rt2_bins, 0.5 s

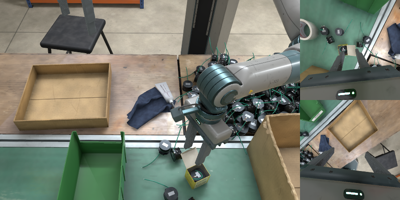R 653 8 290, 0 0 -100, 0 -100 0, 128. L 654 500 103, 9 0 -100, -28 -96 -3, 46. Camera 993 661 763, -45 -45 -77, -71 70 1

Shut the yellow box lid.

0 128 128 128 128 128 128 0 128 126 129 129 131 128 164
